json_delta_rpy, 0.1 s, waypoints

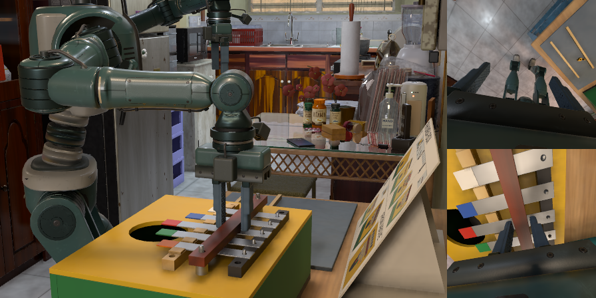R 246 -644 174, 0 0 -100, 84 -55 0, 31. L 395 133 349, 0 0 -100, 0 -100 0, 110. Base. Camera 36 -1523 498, 21 95 -22, 98 -22 -1

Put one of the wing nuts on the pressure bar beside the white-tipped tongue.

{"right": {"position": {"x": 15.0, "y": 23.0, "z": 39.1}, "rotation": {"roll": -0.1, "pitch": -0.1, "yaw": -0.8}}, "base": {"forward": 0.4, "left": 0.0, "turn_left": 0.0}}
